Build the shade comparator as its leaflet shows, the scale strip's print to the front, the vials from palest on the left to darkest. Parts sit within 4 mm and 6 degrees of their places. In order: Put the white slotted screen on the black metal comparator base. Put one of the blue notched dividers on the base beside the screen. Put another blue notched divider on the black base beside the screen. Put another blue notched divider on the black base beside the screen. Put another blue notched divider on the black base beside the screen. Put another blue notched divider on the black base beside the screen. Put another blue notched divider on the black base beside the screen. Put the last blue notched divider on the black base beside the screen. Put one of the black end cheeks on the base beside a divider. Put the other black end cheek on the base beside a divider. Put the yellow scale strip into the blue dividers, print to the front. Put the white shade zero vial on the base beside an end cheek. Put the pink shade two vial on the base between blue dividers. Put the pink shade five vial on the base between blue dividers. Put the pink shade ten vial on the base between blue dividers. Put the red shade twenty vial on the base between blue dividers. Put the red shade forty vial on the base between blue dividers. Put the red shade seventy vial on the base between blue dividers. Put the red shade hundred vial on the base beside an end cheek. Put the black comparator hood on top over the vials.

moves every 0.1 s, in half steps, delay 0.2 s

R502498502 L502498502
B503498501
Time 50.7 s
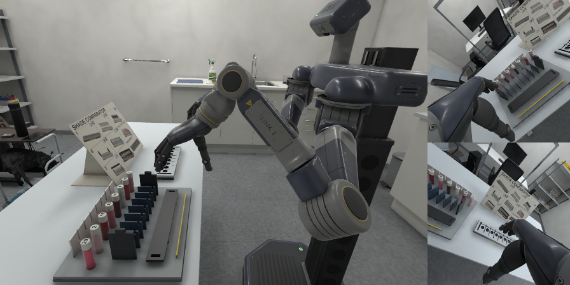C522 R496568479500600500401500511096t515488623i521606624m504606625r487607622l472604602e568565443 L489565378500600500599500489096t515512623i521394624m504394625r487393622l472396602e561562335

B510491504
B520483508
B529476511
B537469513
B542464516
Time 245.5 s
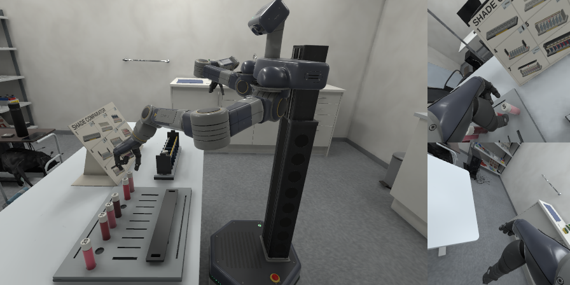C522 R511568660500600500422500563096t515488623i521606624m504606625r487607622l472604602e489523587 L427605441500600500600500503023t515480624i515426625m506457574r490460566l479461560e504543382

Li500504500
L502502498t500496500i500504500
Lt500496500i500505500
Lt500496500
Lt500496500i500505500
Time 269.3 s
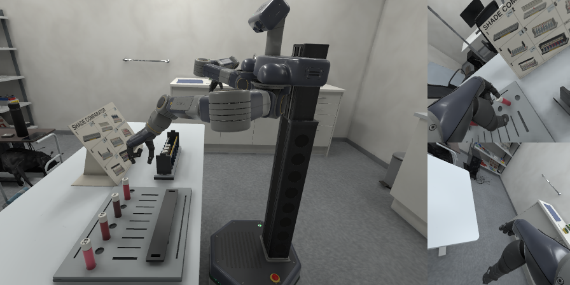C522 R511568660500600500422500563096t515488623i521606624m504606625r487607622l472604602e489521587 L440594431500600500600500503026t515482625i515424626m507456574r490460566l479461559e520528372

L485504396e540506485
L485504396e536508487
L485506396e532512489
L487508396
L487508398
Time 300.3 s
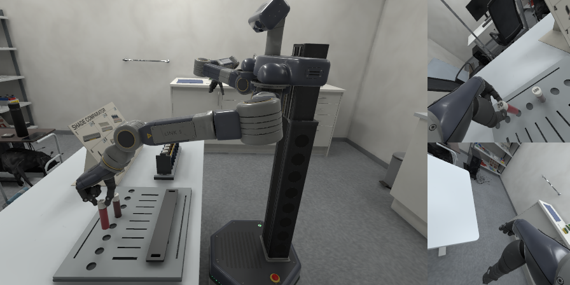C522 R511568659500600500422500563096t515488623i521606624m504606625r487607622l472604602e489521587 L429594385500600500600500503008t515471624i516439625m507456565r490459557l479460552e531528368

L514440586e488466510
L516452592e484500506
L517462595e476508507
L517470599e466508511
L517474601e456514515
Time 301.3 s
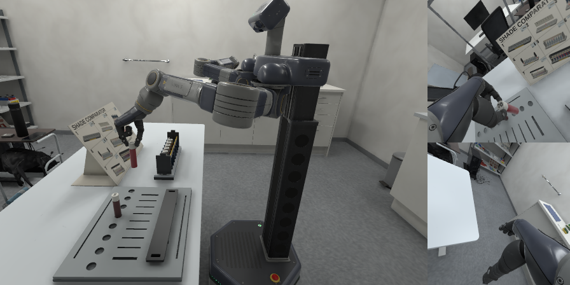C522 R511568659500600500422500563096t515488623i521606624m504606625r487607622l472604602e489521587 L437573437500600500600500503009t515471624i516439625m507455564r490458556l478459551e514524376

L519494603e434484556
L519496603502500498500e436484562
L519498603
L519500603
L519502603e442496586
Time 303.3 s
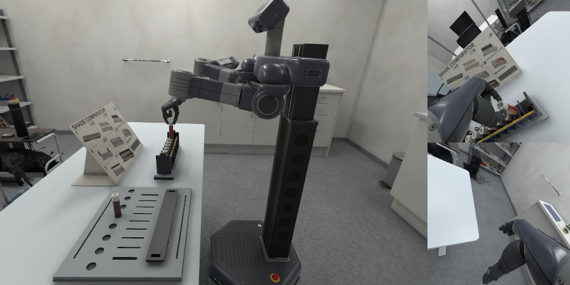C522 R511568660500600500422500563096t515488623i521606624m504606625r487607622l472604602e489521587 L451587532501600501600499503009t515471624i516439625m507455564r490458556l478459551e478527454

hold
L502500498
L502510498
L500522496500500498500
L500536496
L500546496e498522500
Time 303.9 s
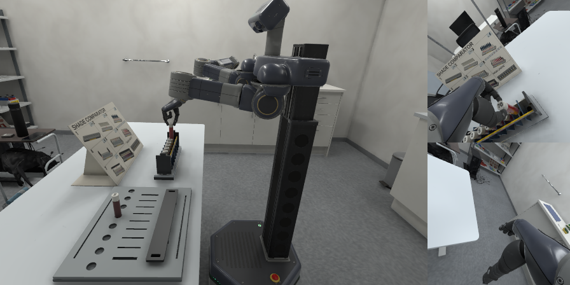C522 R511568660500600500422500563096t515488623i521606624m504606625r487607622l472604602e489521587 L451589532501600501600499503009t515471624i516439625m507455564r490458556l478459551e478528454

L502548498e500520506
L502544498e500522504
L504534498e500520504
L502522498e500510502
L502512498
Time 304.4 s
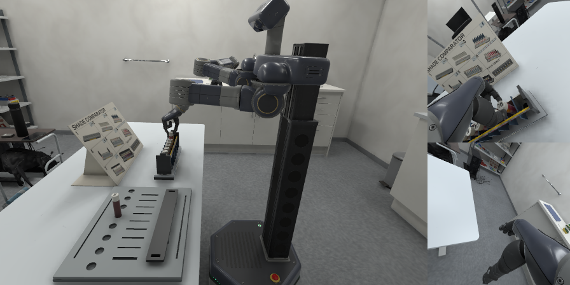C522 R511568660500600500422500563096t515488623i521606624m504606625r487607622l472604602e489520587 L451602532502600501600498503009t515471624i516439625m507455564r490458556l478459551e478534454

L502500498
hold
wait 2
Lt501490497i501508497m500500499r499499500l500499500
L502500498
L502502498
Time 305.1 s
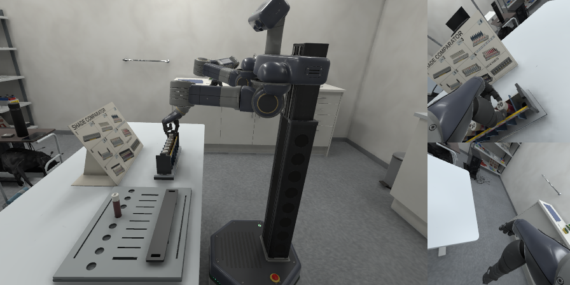C522 R511568660500600500422500563096t515488623i521606624m504606625r487607622l472604602e489520587 L451603532502600501600498503009t515471624i515439625m507455563r490458556l478459551e478535455

L502504496t501492498i501508498
L502504496t501496499i501505499m500500501
L502504498t500497499i500504499m500500502r500501502l501501502
L502504498m500501503r500501503
L502506498m500501503l501501503
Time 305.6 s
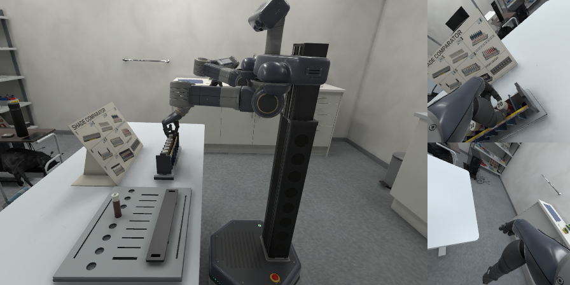C522 R511568660500600500422500563096t515488623i521606624m504606625r487607622l472604602e489520587 L451605532502600501600498503009t516471624i515437625m507455564r490458557l478458551e478535455

L502508500r500500502
L502508500
L500506498
L500504498
Lm499500501
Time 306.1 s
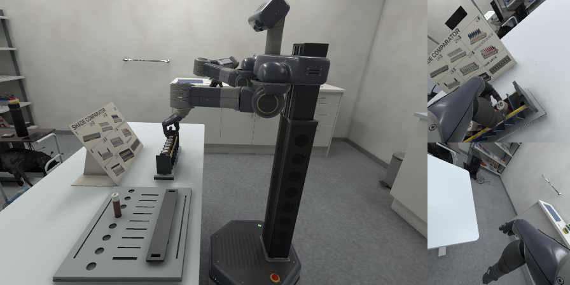C522 R511568660500600500422500563096t515488623i521606624m504606625r487607622l472604602e489520587 L451607532502600501600498503009t515471624i515438625m507457566r490458560l479459554e478537455

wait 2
Lt500498500i500502500
Lt500499500i500500501m501500500
Lt500502500i500499500
Lt500503500i500498499
Lt500504500i500496499
Lt500508500i500490500m499500502r500501502l500501501
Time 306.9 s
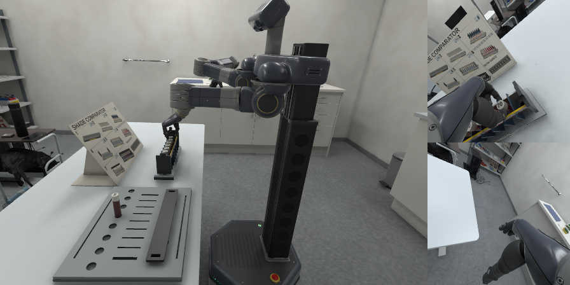C522 R511568660500600500422500563096t515488623i521606624m504606625r487607622l472604602e489520587 L451607532502600501600498503011t515473624i515436625m507457567r490458560l479459554e478537455

Li500490500m499499503r500502503l500501503
Li500493500m499500505r500501504l501502503
Lm500500505r500501503l501501503
Lr500500502l500500502
Lm500500502r500500502
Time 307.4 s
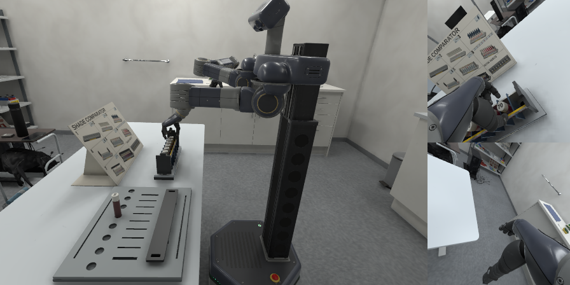C522 R511568660500600500422500563096t515488623i521606624m504606625r487607622l472604602e489520587 L451607532502600501600498503025t515481624i515425625m506457572r490460564l479461558e478537455

Ll500500501
L502490498
L502474498
L500464490
L499464476t500501500e497476476
L495470456e495474458
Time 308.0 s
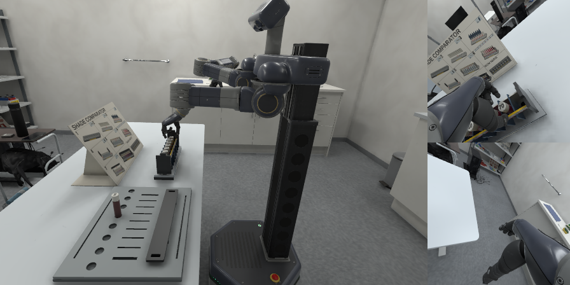C522 R511568660500600500422500563096t515488623i521606624m504606625r487607622l472604602e489520587 L451604532501600501600498503025t515481624i515425625m506457574r490460566l479461559e478535454

L488478434e494480438
L484482416e496484420
L483486401e501488406
L485494394e507494400
L483492393e517484400
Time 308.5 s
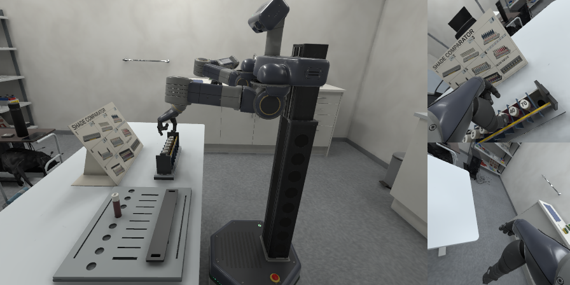C522 R511568660500600500422500563096t515488623i521606624m504606625r487607622l472604602e489521587 L448597515501600501600499503026t515482624i515425625m506457574r490460566l479461559e477530434

L483498395e525486403
L481496395e531492405
L481496395e537494407
L483498393e542494415
L483500393e548494419
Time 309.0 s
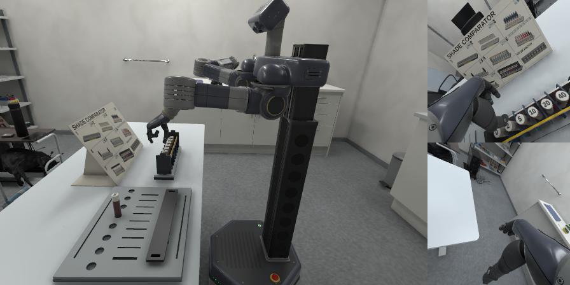C522 R511568660500600500422500563096t515488623i521606624m504606625r487607622l472604602e489521587 L442596486501600501600499503026t515482624i515425625m506457574r490460566l479461559e485526407

L481500393500500502500e554494421
L481502393e556494431
L481502393e558496438
L483502395e560500442
L481504395e557502450
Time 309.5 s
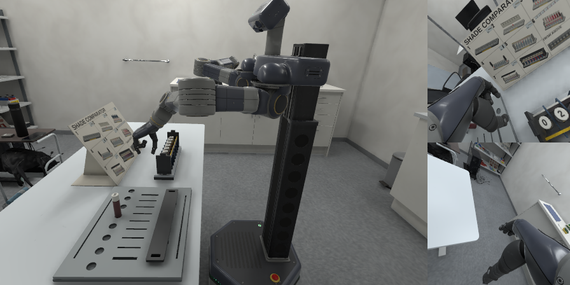C522 R511568660500600500422500563096t515488623i521606624m504606625r487607622l472604602e489521587 L437596456501600501600499502026t515482624i515425625m506457574r490460566l479461559e500525386

L481506393e553502459
L483506393e551502465
L483508395498500502500e543506473
L483510399e541510475
L484512410e533512481
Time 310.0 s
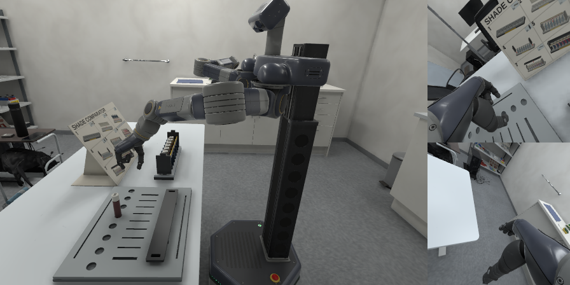C522 R511568659500600500422500563096t515488623i521606624m504606625r487607622l472604602e489521587 L431598427501600501600499503026t515482624i515425625m506457574r490460566l479461559e516525375

L486516424
L492518444
L495518466
L498512482
L502506494
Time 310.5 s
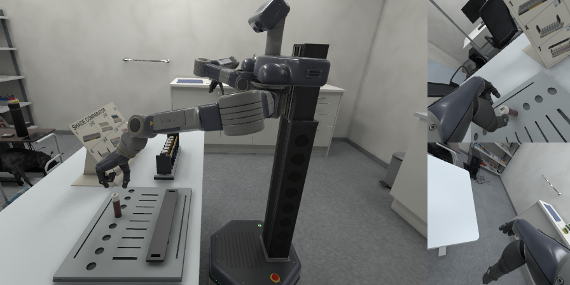C522 R511568659500600500422500563096t515488623i521606624m504606625r487607622l472604602e489521587 L428602406500600500600500502026t515482624i515425625m506457574r490460566l479461559e521530372

hold
hold
L502510502t500497500i500503500
L502522502t500496500i500504500
L502524502
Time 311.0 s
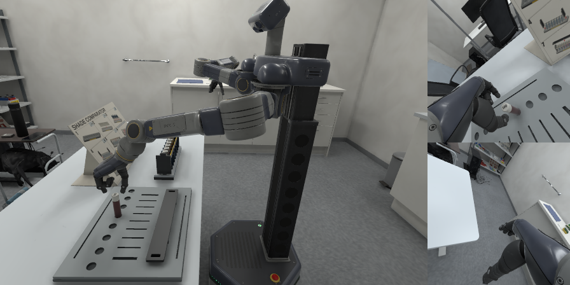C522 R511568659500600500422500563096t515488623i521606624m504606625r487607622l472604602e489521587 L427604405500600500600500502026t515482624i515425625m506457574r490460566l479461559e522531371

L502518500t500496500i500504500e492506504
L502510500i500504500
Lt500497500
L502498500t500497500i500504500
hold
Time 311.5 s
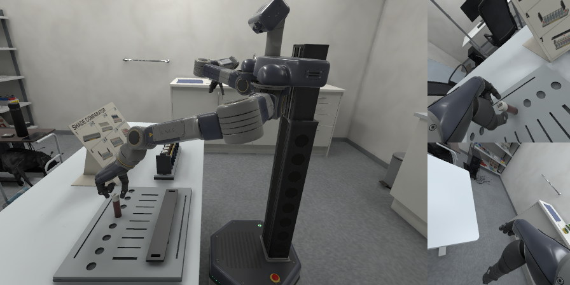C522 R511568659500600500422500563096t515488623i521606624m504606625r487607622l472604602e489521587 L427609405500600500600500502017t515476624i516431625m506457574r490460566l479461559e521533372

Lt500497500i500504500
Lt500497500i500504500
Lt500497500i500504500
Lt500497500i500504500
Lt500497500i500504500
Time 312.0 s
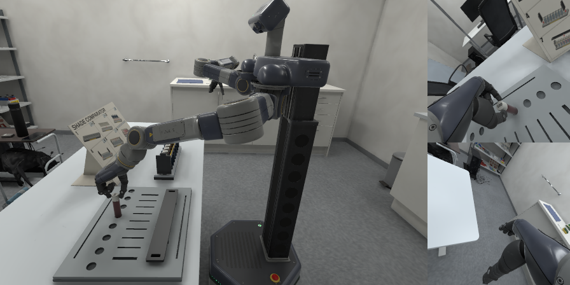C522 R511568659500600500422500563096t515488623i521606624m504606625r487607622l472604602e489521587 L427609405500600500600500502011t515472624i516436625m506457574r490460566l479461559e521533372

Lt500498500i500502499
Lt500494499i500506498m500500498r500500498l500499498
Lt501492498i501507498m500500497r500500497l501500497
Lt500490498i501509498m500500497l501499497
Lm500500497r500500497l501499498
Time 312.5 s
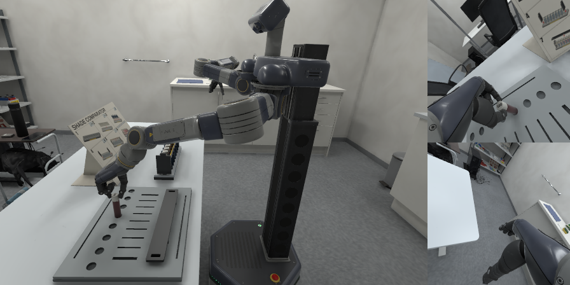C522 R511568659500600500422500563096t515488623i521606624m504606625r487607622l472604602e489521587 L427609405500600500600500502009t515471624i515438625m506456572r490460564l479461558e521533372

Li501509497m500500497r500500497l501499498
Lt501490497m500500497l500500498
Lm500500497r500500497l500500498
Li501509497m500500497l500500498
Lm500500497r500499497l500499498
hold
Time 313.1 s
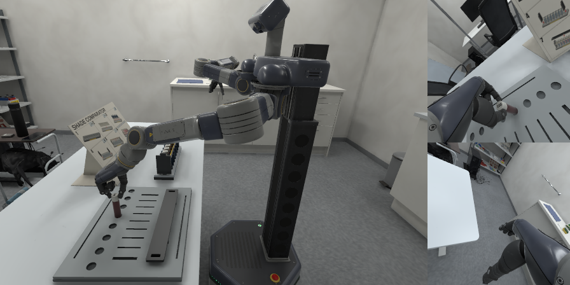C522 R511568659500600500422500563096t515488623i521606624m504606625r487607622l472604602e489521587 L427609405500600500600500502008t515470624i515439625m506456567r490460560l479460554e521533372

Lm500500497r500499498l500499498
L502496500
L502484500
L502466500m500499499r500498499
L504448508
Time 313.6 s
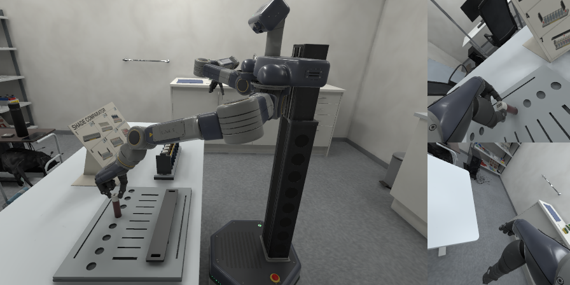C522 R511568659500600500422500563096t515488623i521606624m504606625r487607622l472604602e489521587 L427608405500600500600500502008t515470624i515439625m506456563r490459557l478459551e521532372

L505434522e500458504
L511432548
L514436572e484474512
L518446587e476492513
L519456595e466504517
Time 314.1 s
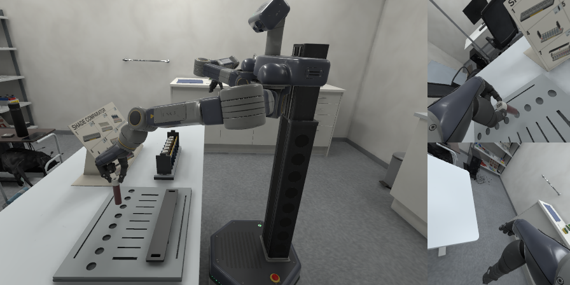C522 R511568659500600500422500563096t515488623i521606624m504606625r487607622l472604602e489521587 L429593413500600500600500502008t515470624i515438625m506455562r490457556l478459551e520523373

L519464601e455510523
L519470603e447498533
L521474603e445484541
L521478605e443484546
L521480605e441484554
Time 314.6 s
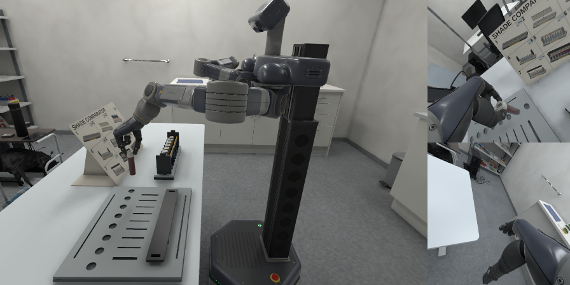C522 R511568659500600500422500563096t515488623i521606624m504606625r487607622l472604602e489521587 L433582441500600500600500503008t515470624i515438625m506455562r490457556l478459551e508522380

L521482605e438484566
L521484605e440486572
L521486605e444490577
L521488605e448492583
L521490605e454492587
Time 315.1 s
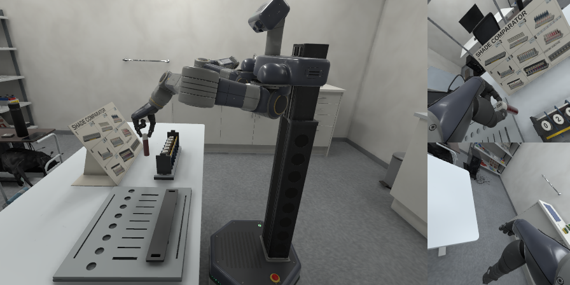C522 R511568660500600500422500563096t515488623i521606624m504606625r487607622l472604602e489521587 L439577470500600500600500503008t515470624i515438625m506455562r490457556l478459551e491518399

L521492605e460494591
L523494605502500500500e465500595
L521498603e471506597
L521500603e479506601
L521504605e485512604
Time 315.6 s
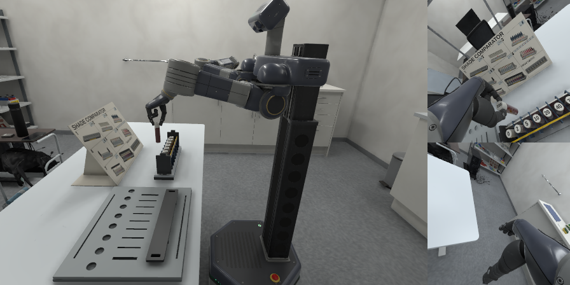C522 R511568660500600500422500563096t515488623i521606624m504606625r487607622l472604602e489521587 L444575500500600501600500503008t515470624i515438625m506455562r490457556l478459551e481517425

L521506603e493514604
L521514601e501516602
L521522595e507524598
L518528579e512522582
L512532556
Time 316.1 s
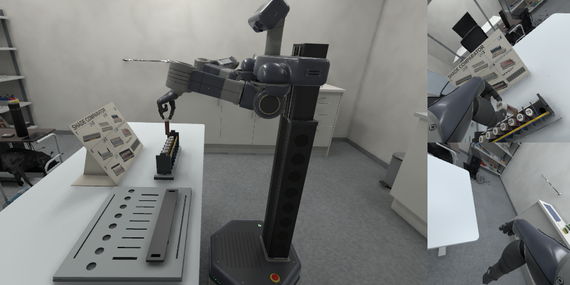C522 R511568660500600500422500563096t515488623i521606624m504606625r487607622l472604602e489521587 L449578530501600500600499503008t515470624i515438625m506455562r490457556l478459551e479521454

L507530532
L504526512
L502512502
L504502500
hold
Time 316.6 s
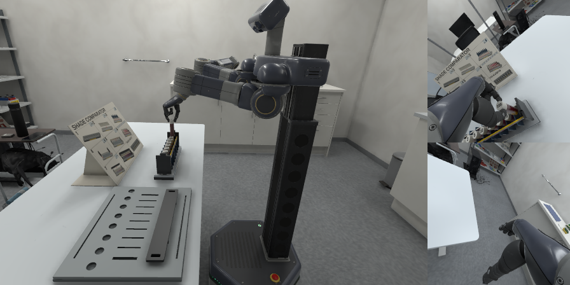C522 R511568660500600500422500563096t515488623i521606624m504606625r487607622l472604602e489521587 L451587541500600500600500503008t515470624i515438625m506455562r490457556l478459551e481526463

hold
L502510498
L502524496
L502538496
L502546498
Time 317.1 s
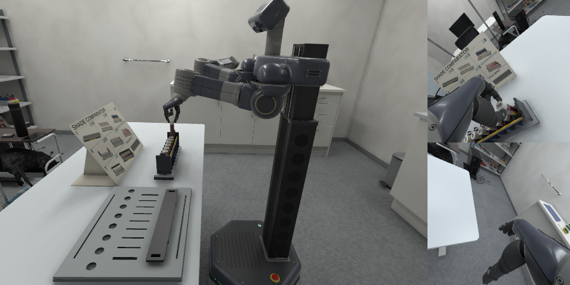C522 R511568660500600500422500563096t515488623i521606624m504606625r487607622l472604602e489521587 L451589542500600501600500502008t515470624i515438625m506455562r490457556l478459551e481527463

L504548498e500524504
L502544498e502520508
L502534498e502514506
L502522498
L500510498
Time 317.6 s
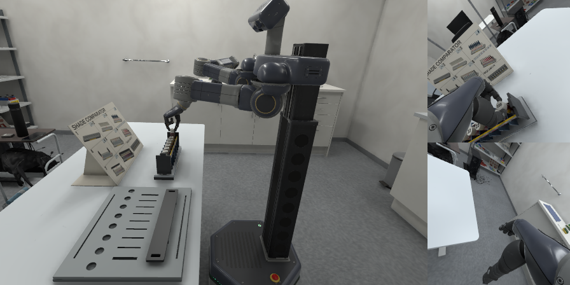C522 R511568660500600500422500563096t515488623i521606624m504606625r487607622l472604602e489521587 L451602541500600501600500502008t515470624i515438625m506455562r490457556l478459551e481533464

hold
L502498498
hold
hold
L502500496
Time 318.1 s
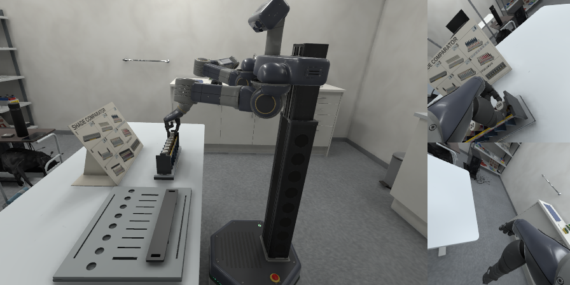C522 R511568660500600500422500563096t515488623i521606624m504606625r487607622l472604602e489521587 L451604541500600501600500503008t515470624i515438625m506455562r490457556l478459551e481534464

L502502496
L502504498502500500500
L502504498
L502504498
L502504498
L502506498
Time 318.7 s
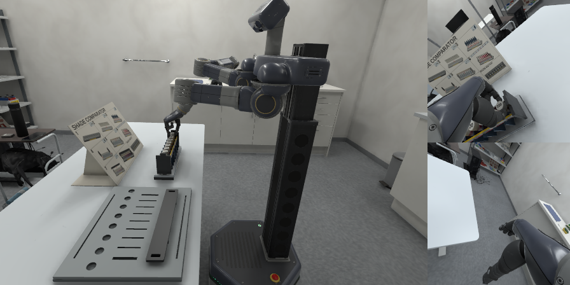C522 R511568660500600500422500563096t515488623i521606624m504606625r487607622l472604602e489521587 L451605541500600502600500502008t515470624i515438625m506455562r490457556l478459551e481535464

L502508498
L502506498
L502504498
L502502498
hold
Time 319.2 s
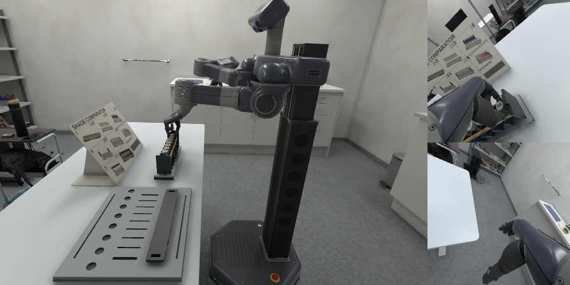C522 R511568660500600500422500563096t515488623i521606624m504606625r487607622l472604602e489521587 L451607541500600502600500502008t515470624i515438625m506455562r490457556l478459551e481536464

L502500498
hold
Lt501492498i501507498
Lt500497500i500502500
L502500498t500501500i500499500
Lt500502500i500498500
Lt500503500i500497500
Lt500504500i500496500
Lt500511500i500489500m500501505r500500503l500500503
